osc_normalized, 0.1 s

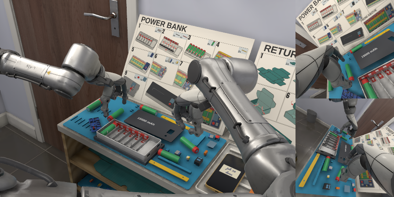R 651 -154 83, 0 0 -100, 21 98 0, 5, tips 17 36 122, 19 66 124, 7 47 80, -11 44 72. L 650 115 47, 1 0 -100, -99 -10 -1, 48, tips 11 -7 134, 17 -95 135, 6 -47 80, -11 -44 72. Base. Camera 65 -489 604, 66 53 -53, 63 -78 0

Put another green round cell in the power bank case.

[0.000, 0.000, 0.000, 0.000, 0.000, 0.000, 0.91, 0.000, 0.000, 0.000, 0.000, 0.000, 0.000, 0.000, 0.000, 0.000, 0.000, 0.000, 0.000, -0.001, 0.000, -0.013, 0.000, 0.000, 0.000, 0.08, 0.000, 0.000, 0.000, 0.000, 0.000, 0.000, 0.000, 0.000, 0.000, 0.000, 0.000, 0.000, 0.000, 0.000, 0.000]
